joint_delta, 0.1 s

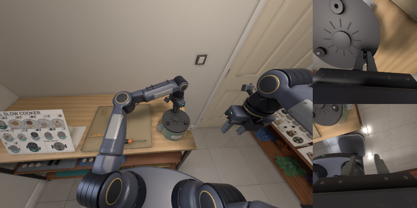R joints -6 -15 5 107 -18 92 11, 282 -264 1222, 0 0 -100, 0 -100 0, 48. L joints -4 77 69 63 -78 96 -173, 534 -71 1023, 0 0 -100, 82 57 0, 8. Torso joints 580. Base. Camera 52 8 1593, 67 8 -74, 11 -99 0

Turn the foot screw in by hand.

L498500499497501501504515 B500500500
